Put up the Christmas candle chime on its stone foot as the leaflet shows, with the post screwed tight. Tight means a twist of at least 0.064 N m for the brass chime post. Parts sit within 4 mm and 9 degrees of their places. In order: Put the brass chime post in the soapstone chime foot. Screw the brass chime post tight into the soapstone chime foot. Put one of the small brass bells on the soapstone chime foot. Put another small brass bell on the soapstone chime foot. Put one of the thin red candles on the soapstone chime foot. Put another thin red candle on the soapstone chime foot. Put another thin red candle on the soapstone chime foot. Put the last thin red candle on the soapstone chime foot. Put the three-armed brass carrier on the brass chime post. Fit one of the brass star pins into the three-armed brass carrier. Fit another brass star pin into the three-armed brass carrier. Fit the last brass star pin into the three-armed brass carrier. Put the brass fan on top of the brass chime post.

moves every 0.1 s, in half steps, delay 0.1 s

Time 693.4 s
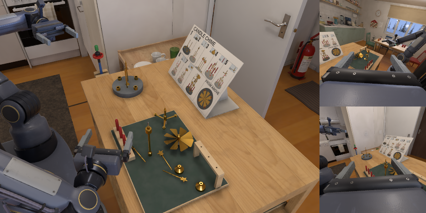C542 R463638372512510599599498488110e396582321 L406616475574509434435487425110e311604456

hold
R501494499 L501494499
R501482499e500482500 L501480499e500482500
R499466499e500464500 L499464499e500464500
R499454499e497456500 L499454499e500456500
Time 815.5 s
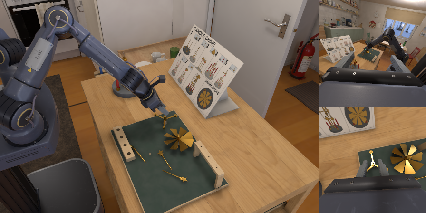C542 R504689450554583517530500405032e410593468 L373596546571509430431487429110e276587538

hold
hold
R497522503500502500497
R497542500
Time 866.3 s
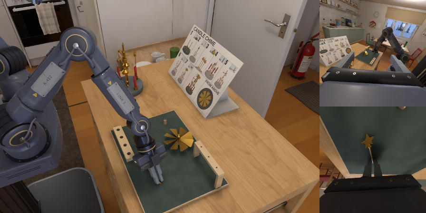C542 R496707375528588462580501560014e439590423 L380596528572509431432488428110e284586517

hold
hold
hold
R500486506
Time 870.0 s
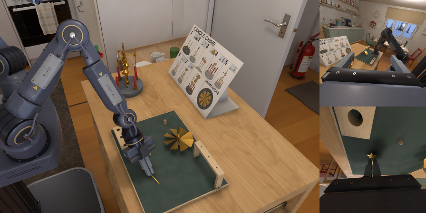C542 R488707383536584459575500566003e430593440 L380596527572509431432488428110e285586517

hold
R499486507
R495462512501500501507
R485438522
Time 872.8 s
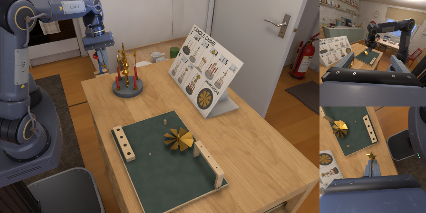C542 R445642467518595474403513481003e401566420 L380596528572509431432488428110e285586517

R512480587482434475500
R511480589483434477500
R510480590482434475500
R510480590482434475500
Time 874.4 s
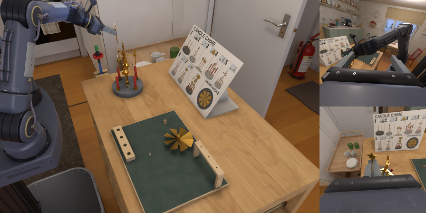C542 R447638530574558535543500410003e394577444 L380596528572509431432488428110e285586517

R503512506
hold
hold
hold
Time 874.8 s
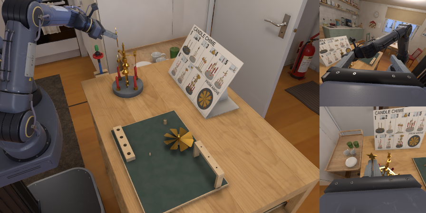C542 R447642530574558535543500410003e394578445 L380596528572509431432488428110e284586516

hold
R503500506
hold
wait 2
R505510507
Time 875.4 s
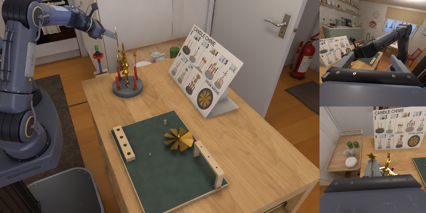C542 R447642530574558535543500410003e394578445 L380596528572509431432488428110e285586517

R507520507
R509522505
R506518505
R503514506
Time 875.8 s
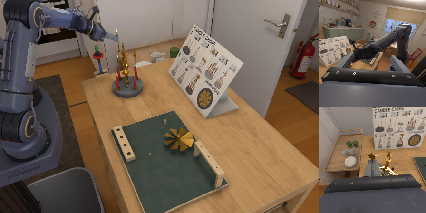C542 R448645530574558535543500410003e395578446 L380596528572509431432488428110e285586517

R502514507
R502510507
hold
hold
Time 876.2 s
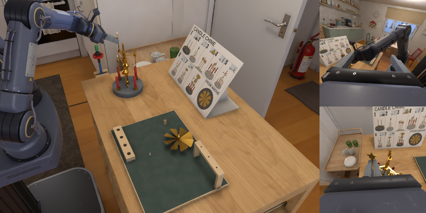C542 R448647530574558535543500410003e395579447 L380596528572509431432488428110e285586517

hold
R502514507
R502526507
R503532506
R502530507
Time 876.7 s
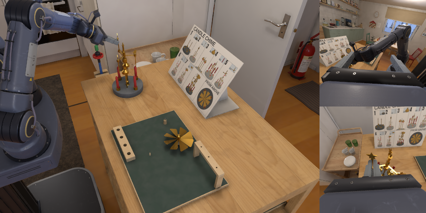C542 R448650530574558535543500410003e394580448 L380596528572509431432488428110e285586517

R502530507
R503528506
R503516506
R502506507
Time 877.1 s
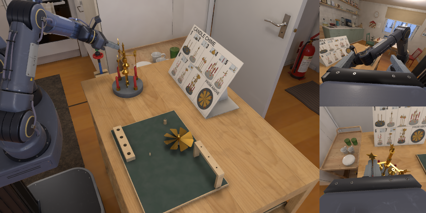C542 R448656530574558535543500410003e394582450 L380596528572509431432488428110e284586516

hold
hold
R503502506500500500533
hold
hold
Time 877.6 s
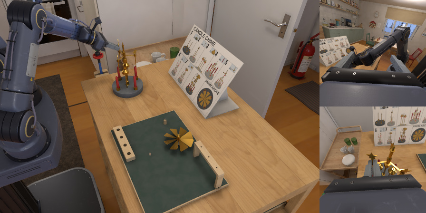C542 R448657530574558535543500410009e394582450 L380596528572509431432488428110e284586516

R502500507
hold
hold
R500500506
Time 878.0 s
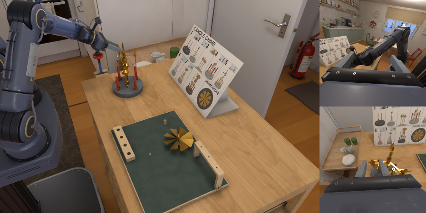C542 R448657530574558535543500410036e394582450 L380596528572509431432488428110e285586517

R487488499
R473472491
R465464484
R465462476
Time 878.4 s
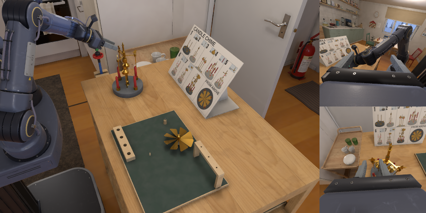C542 R443652528574558535543501410036e392580448 L380596528571509431432488428110e285586517

R478462458
R495466438499500501500
R519492420497502503500e508448399
R539520408497504506500e517456402
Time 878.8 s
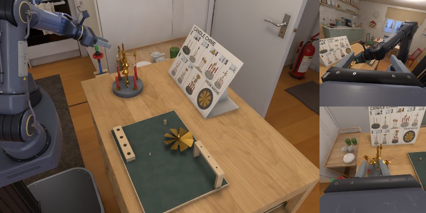C542 R440645516573558535543501410036e390571437 L380596527571509431432488428110e285586517

R550534402495504509500e527462403
R554538397495504509500
R554540400498504509500
R552540399496504510500
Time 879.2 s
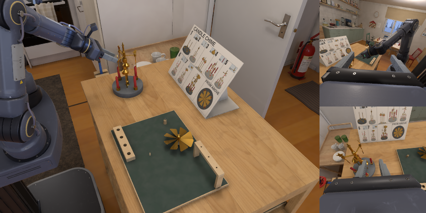C542 R451652492571563532540501409036e394566423 L380596528571509431432488428110e285586517

R552540399495504509500
R556540397496504507497
R562538402496504507500
R568538408495504509500
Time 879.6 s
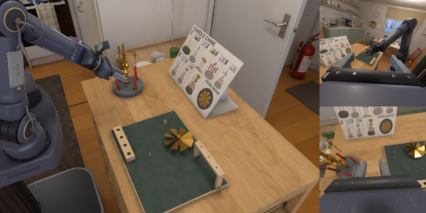C542 R463660469567568528538501407034e400563411 L380596528571509431432488428110e285586517

R576536417495504509500
R586536421496504507500
R592532430496504507500
R595532432498504509500
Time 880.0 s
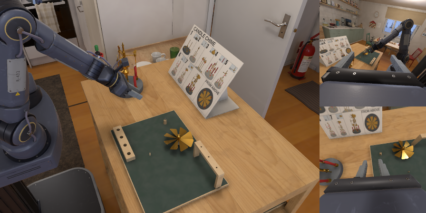C542 R480669450564573524535501406033e407564405 L380596528572509431432488428110e285586517

R598532432498504509500
R595534432496504507500
R596536431496504507500
R595536432495504509500
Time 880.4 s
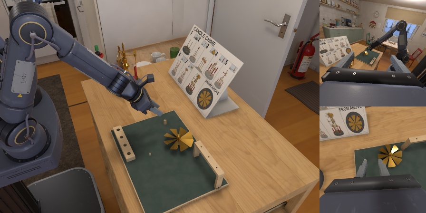C542 R500677434560578521532501405033e417569408 L380596528572509431432488428110e285586517

R588534437495504509500e570548518
R574534449496504507500e574548487
R548538465e566540466
R521538489
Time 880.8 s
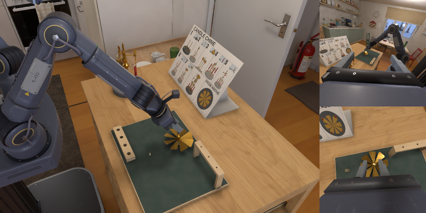C542 R518685420555582517530499405033e428578417 L380596528572509431432488428110e284586517

R506524503
R503508506
hold
hold
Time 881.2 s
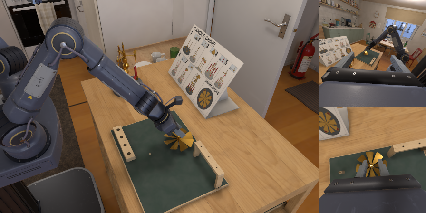C542 R519689419556581517530500405033e433581414 L380596528572509431432488428110e284586517

R495520512500500503497
R489538517
R491546513
R497540506
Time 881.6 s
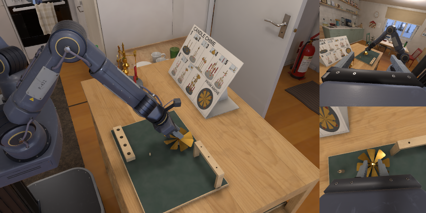C542 R518694421555582517530500405030e436583412 L380596528572509431432488428110e284586517

hold
R502506504
R500502508500500500500
R500504506500500500497
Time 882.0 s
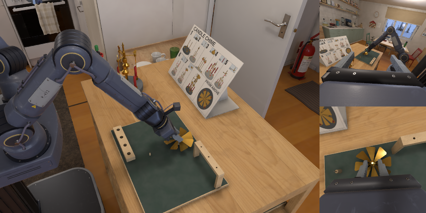C542 R517698421555582517530500404030e440585402 L380596528572509431432488428110e284586517

hold
hold
hold
R499504504500500500497
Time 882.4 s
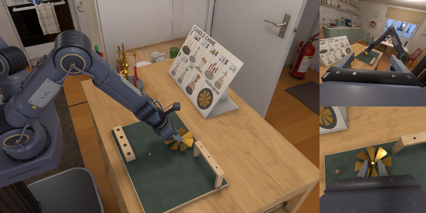C542 R517698421555582517530500405027e441585402 L380596528572509431432488428110e284586517

hold
R502502504500500500497
hold
R502504504500500500497
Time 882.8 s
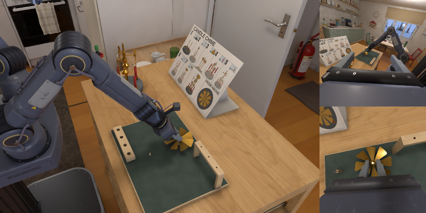C542 R517698421555582517530500404021e441585400 L380596527572509431432488428110e284586517

hold
R500504503500500500497
hold
R499502504500500500497
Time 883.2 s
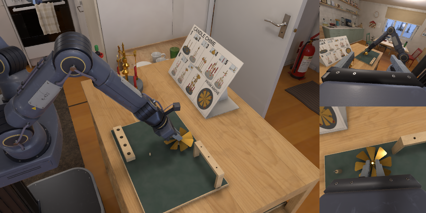C542 R517698421555582517530500404016e441585400 L380596527572509431432488428110e284586517

hold
hold
hold
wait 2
R497504503
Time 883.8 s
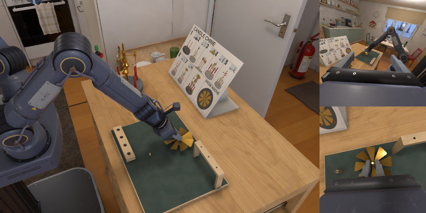C542 R517698421555582517530500404015e441585399 L380596528572509431432488428110e284586517

hold
hold
R496488504
R497466506
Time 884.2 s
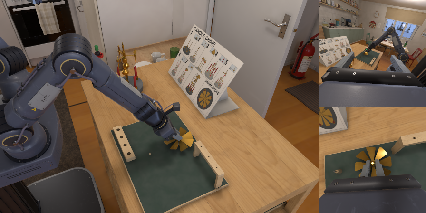C542 R517698421555582517530500404015e441586398 L380596527572509431432488428110e284586517

R488444525499492501500
R474432549499480501500
R462428568499468501500
R455430581500460500500
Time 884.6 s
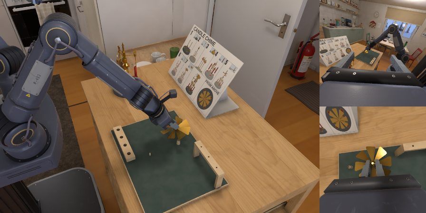C542 R513685427553582523539500408015e430579415 L380596528572509431432488428110e284586517

R450430590500458500500
R450430590499458501500
R449430591499456501500
R447432590500456500500
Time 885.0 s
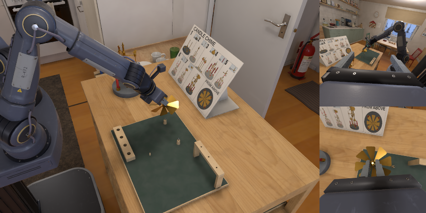C542 R501669446543582538567500426015e416571418 L380596528572509431432488428110e284586517

R447432587500458500500
R446432589500458500500
R444430590500458500500
R446430589500456503500
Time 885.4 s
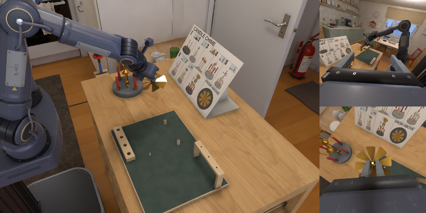C542 R487651467527582551589499455015e405566417 L380596528571509431432488428110e285586517

R448434586500458503500
R448434586500458500500
R450436581500460500500
R454442574500462500500
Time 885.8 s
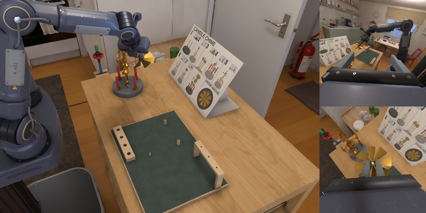C542 R475635484509582557599500485015e403566419 L380596528572509431432488428110e285586517

R468474552501474501500
R484512529501486501500
R495524514
hold
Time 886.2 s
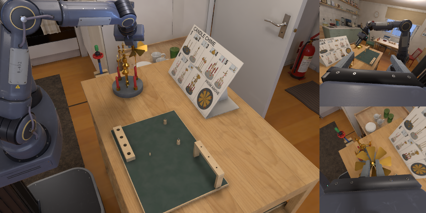C542 R470634491501582558600500498015e405568421 L380596528572509431432488428110e284586516

hold
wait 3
R503502503
R506502503
hold
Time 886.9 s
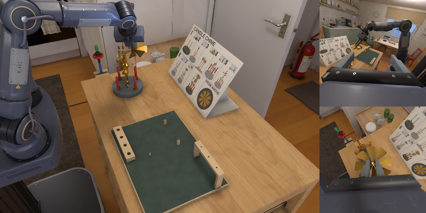C542 R470634491501581558600500498015e405568421 L380596528572509431432488428110e284586517

hold
R488504527
R477504552
R468504568
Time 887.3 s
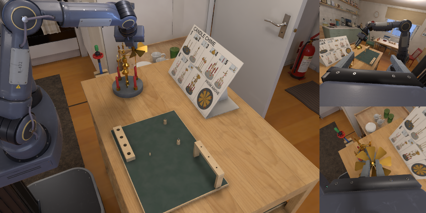C542 R470634493501581558600500498015e405568422 L380596527572509431432488428110e284586517

R466504572
R468504571
R468504571
R469502566
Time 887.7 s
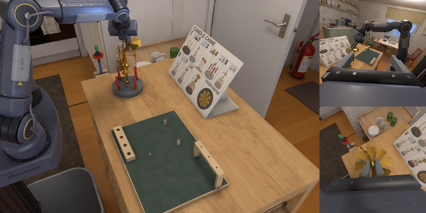C542 R462635508501582558600500498015e401570430 L380596528572509431432488428110e284586517

R473504562
R481512545
R492520523
R500522508
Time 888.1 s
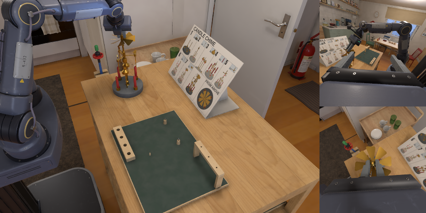C542 R455636520501582558600500498015e399574438 L380596528572509431432488428110e284586516

R502524504
R504524504
R504522504
R502514504
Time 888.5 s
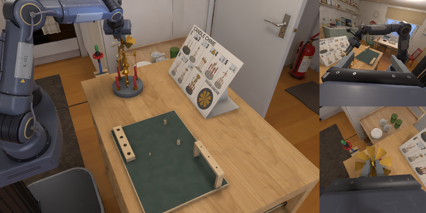C542 R455641520501582558600500498015e399574438 L380596527572509431432488428110e284586516

R502506504
hold
hold
R503506506499500501510
hold
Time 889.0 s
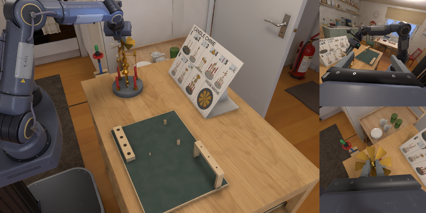C542 R455642520501581558600500498015e399574438 L380596528572509431432488428110e284586517

hold
hold
hold
hold
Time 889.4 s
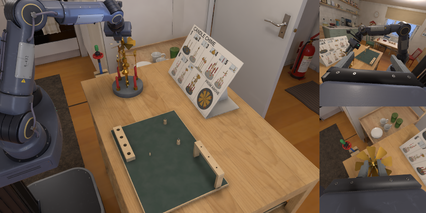C542 R455642520500582558600501498025e400575439 L380596528572509431432488428110e284586517

R503492497
R502476486
R499464475500500500525
R493458466
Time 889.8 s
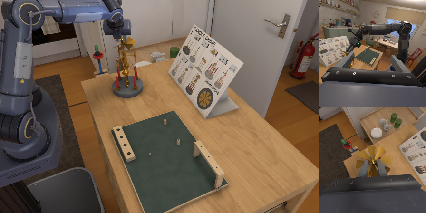C542 R455638517501582558600501498025e399573437 L380596528571509431432488428110e284586516

R484450461
R475446453
R469444448
R468442446
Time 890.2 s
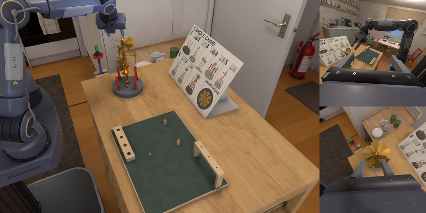C542 R450627507501581558600501498050e394567426 L380596528571509431432488428110e284586517

R470450453
R477458463e480478422
R488476478e485486443
R497492494
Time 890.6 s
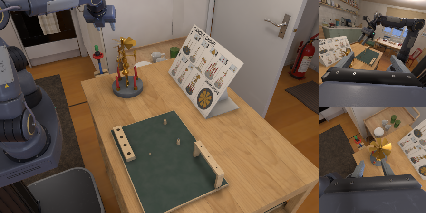C542 R443615496501581558600501498050e387562413 L380596527571509431432488428110e285586517

hold
R503500506
hold
hold
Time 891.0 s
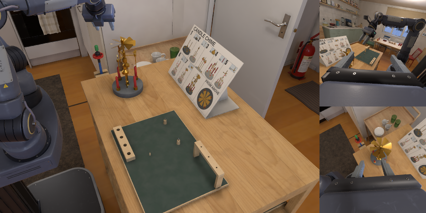C542 R443615496500582558600501498050e387562413 L380596528572509431432488428110e285586517

hold
hold
hold
hold
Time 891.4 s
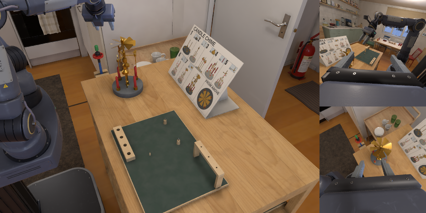C542 R443615496500582558600501498050e386562413 L380596528572509431432488428110e285586517

hold
hold
hold
hold
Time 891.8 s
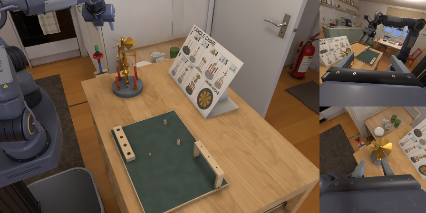C542 R443615496500582558600501498050e386562413 L380596528572509431432488428110e285586517

done
